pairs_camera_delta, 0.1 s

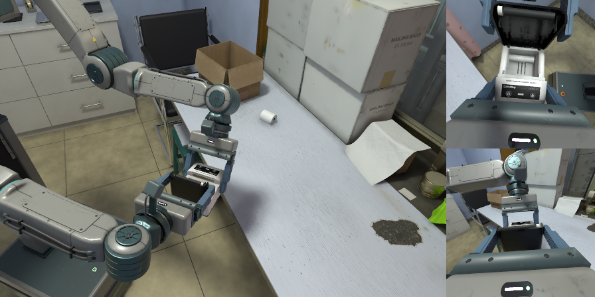R -74 79 656, 37 -42 83, 92 26 -29, 94. L -46 84 753, -22 96 15, -93 -25 28, 88. Camera 762, 0 -75 -66

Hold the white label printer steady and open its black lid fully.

R: position x=-6 y=+11 z=-12 rotation rx=+5.4 ry=+1.5 rz=-1.7 grip=-10 | L: position x=+1 y=-1 z=+2 rotation rx=+0.1 ry=+0.0 rz=+0.0 grip=-10
